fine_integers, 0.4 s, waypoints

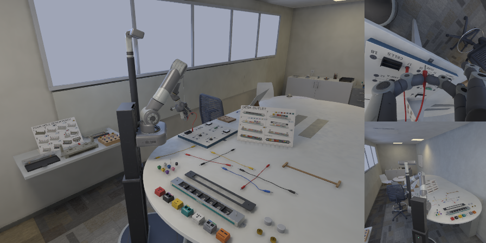R 349 430 123, 42 3 -91, 29 94 17, 4, tips 0 -15 159, 30 95 176, 0 12 160, -30 95 176. Base. Camera 197 -1453 798, 5 94 -35, 100 -7 -2
34880,42968,12262,4568,26794,1471,374,0,-1520,15881,3034,9477,17643,0,1184,16040,-3034,9518,17579,0,0,0

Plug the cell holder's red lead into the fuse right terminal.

38097,43679,12265,9833,24096,-328,0,0,55,14833,3034,9526,17632,0,-1205,14438,-3034,9486,17593,32,0,1
